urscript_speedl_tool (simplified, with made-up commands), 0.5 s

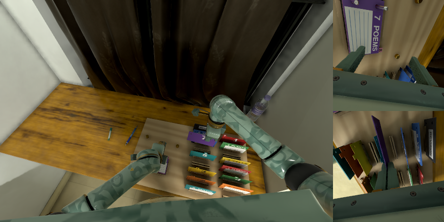R 187 610 303, -3 100 -7, 28 8 96, 1. L -26 694 259, 18 87 45, 25 -48 84, 96. Base. Camera 1541, 0 80 60, 100 0 0

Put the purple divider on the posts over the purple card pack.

right: speedl(in_tool([0.076, -0.024, 0.001, 0.24, 0.02, 0.15]), a=5)
right: rq_move(255)
left: speedl(in_tool([-0.063, 0.069, -0.040, -0.70, -0.07, 0.09]), a=5)
left: rq_move(31)
set_base([0.000, 0.000, 0.000])
